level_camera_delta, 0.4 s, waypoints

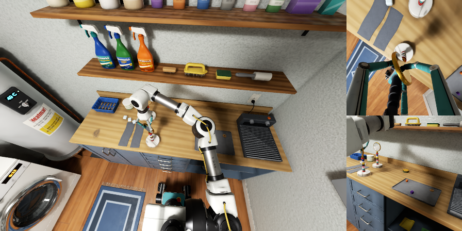R -177 727 412, 0 100 0, 100 0 0, 29, tips 0 -27 199, 3 1 193, -28 17 198. Camera 968, 0 82 58, 100 0 0

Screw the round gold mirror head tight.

R504506497500578499506t500502503i487494495m498500502
